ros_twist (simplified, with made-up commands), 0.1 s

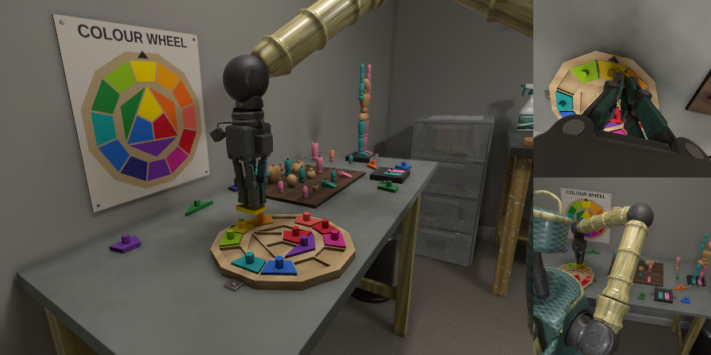R 592 258 85, 1 0 -100, 28 -96 0, 8. Base. Camera 62 570 297, 80 -53 -27, -56 -83 -4

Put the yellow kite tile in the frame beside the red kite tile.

twist: {linear: {x: -0.145, y: 0.012, z: 0.001}, angular: {x: -0.04, y: 0.06, z: -0.99}}
gripper: {position: 0.000}
cmd_vel: {linear: {x: 0.000, y: 0.000}, angular: {z: 0.00}}
